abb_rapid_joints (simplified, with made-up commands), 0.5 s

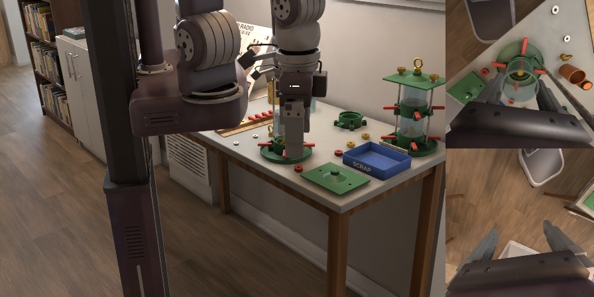R joints 58 -8 27 127 1 34 -38, 190 -395 332, 0 0 -100, 34 94 0, 94. L joints 7 10 68 98 -1 4 -21, 302 219 128, 0 0 -100, 27 96 0, 68. Torso joints 822. Base. Camera 0 -1175 686, 7 91 -42, 99 -10 -6
T_ROB_R: MoveAbsJ [58.1,-7.8,27.1,126.8,0.6,33.9,-38.5], v10, fine, tool0;
T_ROB_R: g_MoveTo 94.0;
T_ROB_L: MoveAbsJ [7.2,10.3,68.0,97.9,-1.2,3.8,-21.4], v10, fine, tool0;
T_ROB_L: g_MoveTo 68.2;
Set_torso [821.8];
Set_base [0.0,0.0,0.0];

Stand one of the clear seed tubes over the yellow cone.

T_ROB_R: MoveAbsJ [58.1,-7.8,27.1,126.8,0.6,33.9,-38.4], v10, fine, tool0;
T_ROB_L: MoveAbsJ [7.3,11.0,68.1,97.3,-1.5,3.6,-21.2], v10, fine, tool0;
T_ROB_L: g_MoveTo 64.5;
Set_base [0.0,-0.2,0.0];
